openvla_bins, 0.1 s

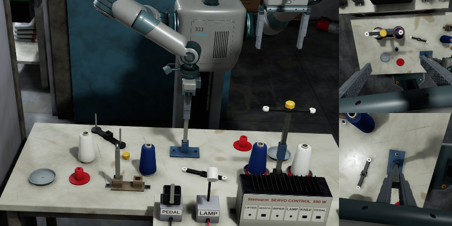R 67 6 1957, -4 86 51, 1 -51 86, 15. L 360 -225 1667, -4 86 51, -100 1 -10, 128. Base. Camera 1169, 4 -86 -50

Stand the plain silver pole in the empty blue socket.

129 130 129 128 128 128 1 128 128 128 128 128 128 255 128 128 128
